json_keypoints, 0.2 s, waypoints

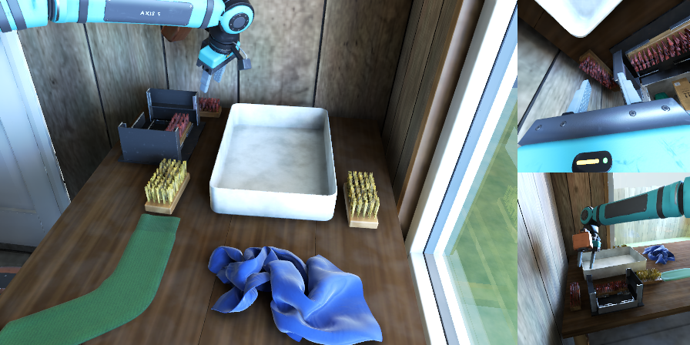R 767 41 132, -4 40 -91, -92 -38 -12, 49. Base. Camera 264 -859 587, 48 65 -59, 81 -58 3
{"arm": {"points": [772.1, -7.7, 241.2, 798.6, 53.7, 135.7, 735.1, 27.5, 127.3]}, "base": [0.0, 0.0, 0.000]}

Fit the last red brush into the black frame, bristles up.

{"arm": {"points": [804.6, 4.3, 247.2, 821.0, 68.0, 141.0, 764.2, 29.6, 131.8]}, "base": [0.0, -0.2, 0.000]}
